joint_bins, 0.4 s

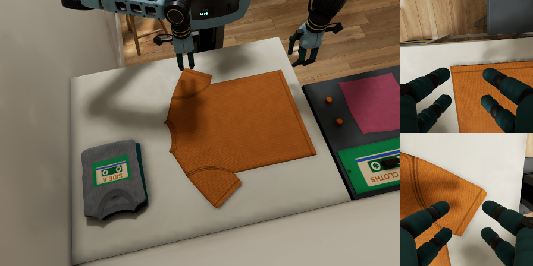R joints 144 52 -116 128 -54 86 72, 331 -163 98, 0 0 -100, -100 8 0, 36, tips 19 -27 131, 19 26 131, -19 26 131, -19 -26 131. L joints 142 49 -124 106 -57 90 42, 428 221 119, 0 0 -100, 100 -9 0, 36, tips 19 26 131, 19 -26 131, -19 -26 131, -19 26 131. Torso joints 468. Base. Camera 867 -202 754, -35 4 -93, 21 98 -4

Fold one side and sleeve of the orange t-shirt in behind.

119 129 120 139 113 116 126 84 128 128 128 128 128 128 128 128 128 128 128 128 116 126 128 145 119 109 154 82 128 128 128 128 128 128 128 128 128 128 128 128 128 128 128 128
